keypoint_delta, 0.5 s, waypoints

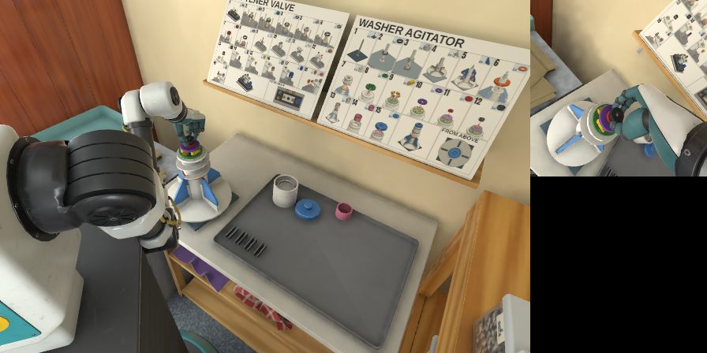R -216 542 735, 0 100 0, 29 0 96, 22, tips 15 32 124, 25 68 125, 6 68 125, -10 43 56, -22 42 51. Base. Camera 820, 2 68 73, 100 -3 0

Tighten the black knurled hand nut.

R499501502499499516504499482t506541478i496479493m500481492r500500500l501499501 B500500500
